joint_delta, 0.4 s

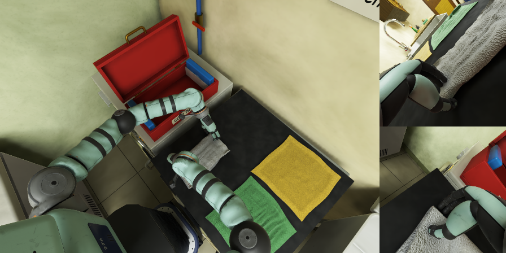R joints 96 15 -95 88 101 -46 13, 377 146 869, 0 -15 -99, -2 99 -15, 36, tips 12 15 104, 18 63 105, 3 63 105. L joints 63 39 -48 54 134 -84 -53, 584 150 870, 0 -16 -99, -2 99 -16, 36, tips 12 -15 104, 18 -64 105, 3 -64 105. Torso joints 252. Base. Camera 322 -85 1693, 24 37 -90, 75 -66 -7

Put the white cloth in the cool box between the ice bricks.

R496498501492503499492498t500502501i500498501m500498501 L500494500487498499492497t501498500i500503500m500503500 B500500500
